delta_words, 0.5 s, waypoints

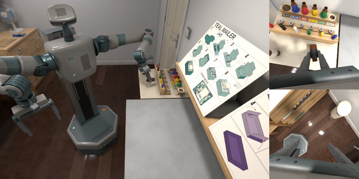R -456 620 430, 0 100 0, -73 0 -68, 128. L 130 774 1002, 38 93 2, 33 -12 -94, 32. Base. Camera 856, 0 66 75, 100 0 0

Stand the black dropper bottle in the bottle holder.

R right 0 tipaway 0 L right 55 up 85 away 57 tipnear 25 ccw 22 tipleft 10 close 10 B500500500
